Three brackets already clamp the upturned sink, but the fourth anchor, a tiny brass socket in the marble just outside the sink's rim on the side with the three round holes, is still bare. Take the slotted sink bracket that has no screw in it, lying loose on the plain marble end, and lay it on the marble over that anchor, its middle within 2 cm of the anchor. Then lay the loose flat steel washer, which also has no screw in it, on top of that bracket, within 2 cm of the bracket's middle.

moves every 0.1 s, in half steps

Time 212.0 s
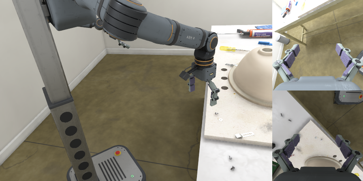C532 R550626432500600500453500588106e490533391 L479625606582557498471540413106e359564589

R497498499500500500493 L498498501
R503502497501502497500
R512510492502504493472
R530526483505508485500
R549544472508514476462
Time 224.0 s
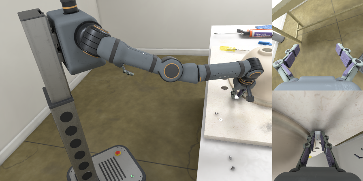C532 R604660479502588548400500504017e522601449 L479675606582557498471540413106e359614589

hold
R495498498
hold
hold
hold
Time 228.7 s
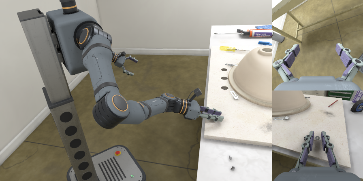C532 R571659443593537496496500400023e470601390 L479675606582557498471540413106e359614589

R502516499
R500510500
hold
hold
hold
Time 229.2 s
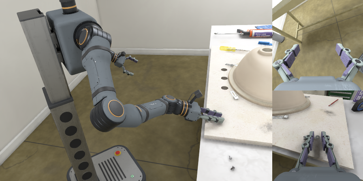C532 R571661443593537497496500400023e467606392 L479675606582557498471540413106e359614589

hold
R497502499501500502490
hold
hold
hold
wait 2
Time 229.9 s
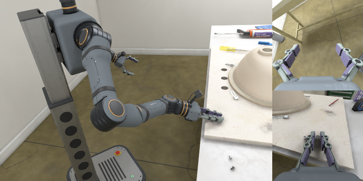C532 R571661443593537497497500400016e467605392 L479675606582557498471540413106e359614589

R499500498500500500496
R499496498
R499486498
R499476498
R497470499
R497470499
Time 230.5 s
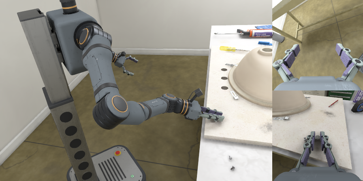C532 R571659443593537497497500400016e471600390 L479675606582557498471540413106e359614589

R497476499
hold
hold
hold
hold
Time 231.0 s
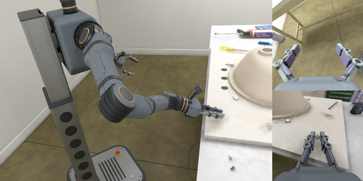C532 R571656443593537497497500400016e476593389 L479675606582557498471540413106e359614589

R505498509
R512496521
R526496542500498500500
R538494565
R551494584500496500500
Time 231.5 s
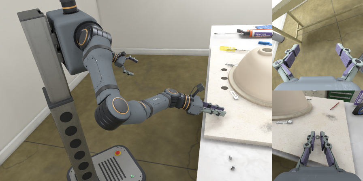C532 R575656447593538497497499400016e470607394 L479675606582557498471540413106e359614589

R559494598
R561494606501494502500
R562496607
R562496607503494501500
R561498606503494501500
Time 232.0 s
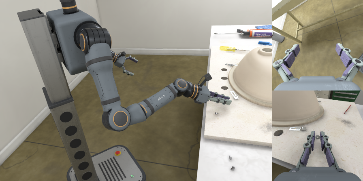C532 R586656464592539498498499400016e467633422 L479675606582557498471540413106e359614589

R561502604
R559506598500494500500
R552514585
R542518570500494500500
R526520548
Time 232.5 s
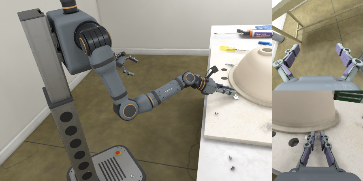C532 R599657485592539501501500400016e474639446 L479675606582557498471540413106e359614589

R514520527
R503516509
R501510502
R499504498
hold
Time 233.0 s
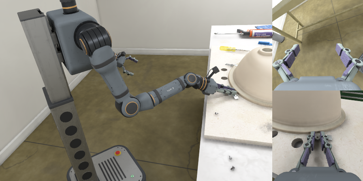C532 R601661488592539503503500400016e476639450 L479675606582557498471540413106e359614589

R499500498
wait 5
R499498498
hold
hold
R499498498500500500510
R499498498500500500505
hold
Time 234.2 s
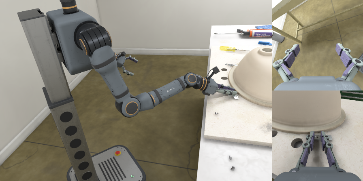C532 R601661488592539502503500400021e476639450 L479675606582557498471540413106e359614589

hold
R499496498
R499490498
R497474497501500502506
R494456494499500504500
R485440488500502513528
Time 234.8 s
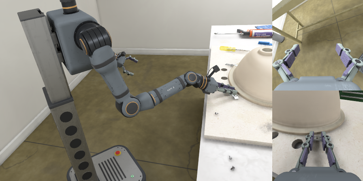C532 R601658488592540502503500400027e476639449 L479675606582557498471540413106e359614589

R472430480499502522500
R457426479499500532540
R443426482500500540531
R429430491500498547540
R422432500499500549500
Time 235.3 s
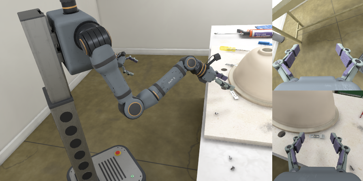C532 R593644485582557502502500400087e480637443 L479675606582557498471540413106e359614589

R415438507497498552520
R416440513497500550500
R424450514497500546500
R438460512498500537500
R458474509501500525500
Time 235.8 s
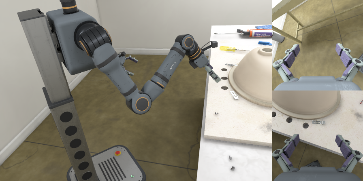C532 R578634487561579501503500400106e489634447 L479675606582557498471540413106e359614589

hold
hold
hold
hold
hold
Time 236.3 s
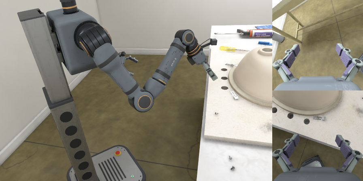C532 R575632488556583502503500400106e491633448 L479675606582557498471540413106e359614589

hold
hold
hold
hold
hold
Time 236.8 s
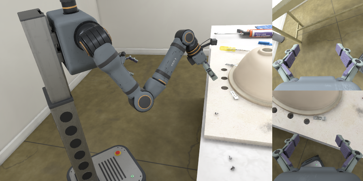C532 R575632488556583502503500400106e491633448 L479675606582557498471540413106e359614589

done
